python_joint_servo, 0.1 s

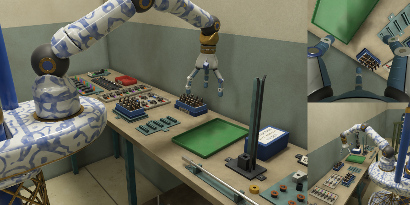R joints 26 53 27 69 -23 67 -100, 613 -114 154, -7 0 -100, -21 98 2, 125, tips 0 -71 147, 61 35 147, -60 35 147. Torso joints 523. Base. Camera -178 -898 539, 53 77 -37, 81 -58 -4
arm.servo_j([0.453, 0.924, 0.468, 1.205, -0.408, 1.174, -1.743])
arm.gripper.move(0.125)
arm.move_thumb(0.000, -0.071, 0.147)
arm.move_index(0.061, 0.035, 0.147)
arm.move_middle(-0.060, 0.035, 0.147)
torso.move(0.523)
base.move(0.000, 0.000, 0.000)

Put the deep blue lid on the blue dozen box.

arm.servo_j([0.481, 0.928, 0.445, 1.169, -0.391, 1.146, -1.695])
arm.move_middle(-0.061, 0.035, 0.147)
